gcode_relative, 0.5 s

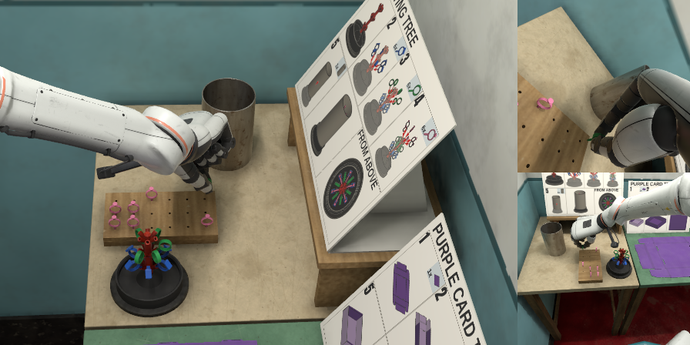R 727 25 72, 35 -11 -93, 52 85 9, 0, tips 21 57 177, 23 76 178, 9 62 101, -14 57 91, -30 56 81. Base. Camera 134 -906 1157, 44 57 -69, 83 -56 6

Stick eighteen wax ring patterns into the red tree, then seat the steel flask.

G91 G1 X-9.7 Y-1.3 Z45.7 A1.7 B2.1 C-10.7 S0.0
M100 (thumb) 0.0 1.1 -1.1
M100 (index) -0.1 -1.4 -0.5
M100 (middle) 0.0 0.2 -6.8
M100 (ring) -0.8 0.8 -7.1
M100 (little) 0.1 2.1 -5.8
